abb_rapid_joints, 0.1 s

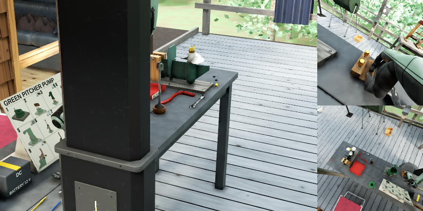R joints -69 9 61 -24 -100 160, 297 266 789, 19 1 -98, 9 -100 0, 5, tips 22 38 129, 24 71 131, 8 53 79, -13 50 70. Torso joints 843. Base. Camera -1165 -638 1761, 84 39 -38, 43 -91 1
MoveAbsJ [-69.4,9.3,60.6,-23.8,-100.5,160.1], vmax, fine, tool0;
g_MoveTo 5.0;
Set_thumb [22.1,37.8,128.5];
Set_index [24.1,70.9,130.7];
Set_middle [8.3,53.1,78.6];
Set_ring [-13.4,49.8,69.8];
Set_torso [842.9];
Set_base [0.0,0.0,0.0];

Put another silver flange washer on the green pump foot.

MoveAbsJ [-69.3,8.2,64.6,-24.0,-103.0,158.9], vmax, fine, tool0;
g_MoveTo 0.0;
Set_thumb [22.3,40.9,127.0];
Set_index [24.4,67.6,129.1];
Set_middle [8.2,52.7,79.1];
Set_ring [-13.4,49.7,70.4];
Set_base [-0.1,0.0,0.0];
